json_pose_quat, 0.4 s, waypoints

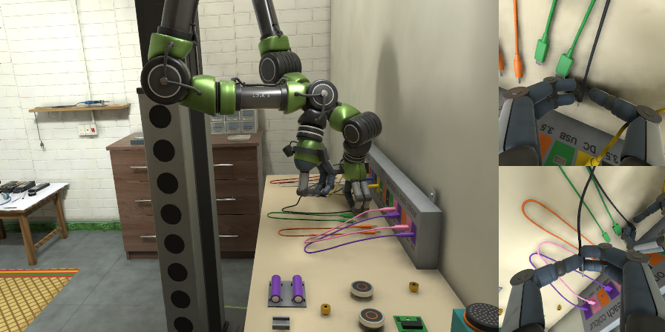R 296 -174 892, 19 17 -97, 55 80 25, 0, tips 0 -8 126, 12 7 130, -12 9 130. L 389 -48 803, 7 -21 -98, -33 92 -22, 17, tips 0 18 128, 12 -16 130, -12 -16 130. Base. Camera 320 -1067 1225, -21 94 -27, 98 20 -5
{"right": {"position": [0.296, -0.174, 0.892], "rotation": [0.067, 0.299, 0.946, 0.110], "gripper": 0.000, "thumb": [0.000, -0.008, 0.126], "index": [0.012, 0.007, 0.130], "middle": [-0.012, 0.009, 0.130]}, "left": {"position": [0.389, -0.048, 0.803], "rotation": [0.017, -0.169, 0.979, -0.110], "gripper": 0.017, "thumb": [0.000, 0.018, 0.128], "index": [0.012, -0.016, 0.130], "middle": [-0.012, -0.016, 0.130]}, "base": [0.000, 0.000, 0.000]}

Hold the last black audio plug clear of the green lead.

{"right": {"rotation": [0.066, 0.299, 0.946, 0.110], "thumb": [0.000, 0.009, 0.113], "index": [0.012, -0.008, 0.119], "middle": [-0.012, -0.008, 0.119]}, "left": {"position": [0.389, -0.048, 0.795], "rotation": [0.016, -0.169, 0.979, -0.112], "gripper": 0.018, "thumb": [0.000, 0.019, 0.130]}}
